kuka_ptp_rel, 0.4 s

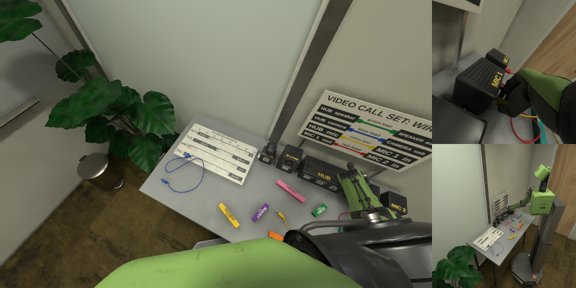R joints 5 39 39 -65 118, 239 -651 35, -1 -12 -99, -61 -79 10, 12, tips 14 34 124, 23 60 125, 6 61 126, -10 43 56. Torso joints 932. Base. Head -9 57. Camera 119 -10 845, 53 -8 -84, -15 -99 0

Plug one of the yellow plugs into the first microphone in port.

PTP_REL {A1 -0.56, A2 0.10, A3 1.75, A4 -1.33, A5 0.29}
GRIP(0.4)
